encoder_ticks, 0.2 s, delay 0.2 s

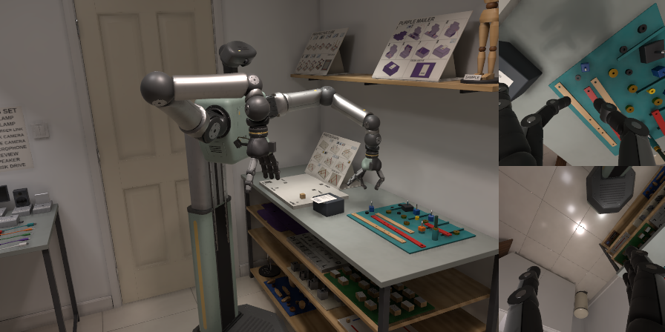R joints 162 62 -142 131 -84 31 56, 378 -347 405, 0 -1 -100, 0 100 -1, 126, tips 0 -75 145, 23 74 147, 0 74 147, -23 74 147. L joints 102 60 -126 88 -66 8 -52, 517 455 151, -1 -1 -100, 98 19 -1, 34, tips 0 27 145, 23 -103 129, 0 -25 147, -23 -103 129. Torso joints 836. Base. Camera 1006 -1402 800, -51 81 -27, 85 52 -5
3887,2749,431,3536,1094,2397,2687,126,0,-75,145,23,74,147,0,74,147,-23,74,147,3212,2731,620,3045,1300,2135,1456,34,0,27,145,23,-103,129,0,-25,147,-23,-103,129,836,0,0,2048

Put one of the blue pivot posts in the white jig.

3888,2749,431,3536,1093,2397,2687,126,0,-75,145,23,74,147,0,74,147,-23,74,147,3112,2711,632,2944,1371,2141,1505,35,0,27,145,23,-103,129,0,-25,146,-23,-103,129,836,0,0,2048
